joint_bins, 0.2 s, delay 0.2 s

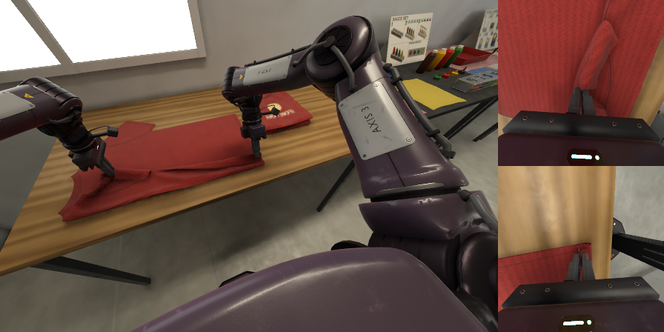R joints 114 13 -145 65 -76 57 36, 530 -222 41, -37 0 -93, -93 0 37, 5. L joints 111 22 -138 55 -67 38 -147, 638 289 45, 0 0 -100, -100 1 0, 3. Torso joints 601. Base. Head -22 50. Camera 129 -29 507, 59 -24 -77, -37 -93 0

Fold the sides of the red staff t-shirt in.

128 128 128 127 128 128 128 15 128 128 128 127 128 128 128 6 128 128 128 128 128 128
